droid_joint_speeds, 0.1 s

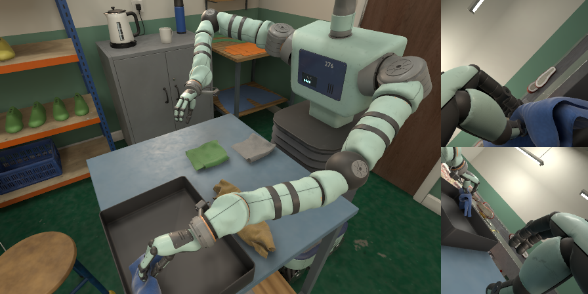R joints 91 84 -102 121 -33 -24 138, 545 -180 142, 47 36 -81, 63 50 59, 50, tips 13 8 105, 18 70 105, 4 71 105. L joints 66 27 -30 44 -2 -22 62, 819 230 92, 66 -1 -75, -75 0 -66, 1, tips 6 -29 104, 18 -40 105, 4 -44 107. Torso joints 202. Base. Camera 818 509 576, -41 -68 -60, -85 53 -1

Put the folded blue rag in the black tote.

[0.00, 0.00, 0.00, 0.00, 0.00, 0.00, 0.00, 0.39, 0.000, 0.000, 0.000, 0.000, 0.000, 0.000, 0.000, 0.000, 0.000, -0.19, 0.06, -0.05, 0.28, 0.18, -0.17, -0.04, 1.00, 0.000, 0.000, 0.000, 0.000, 0.000, 0.000, 0.000, 0.000, 0.000, 0.000, 0.000, 0.000, 0.00]
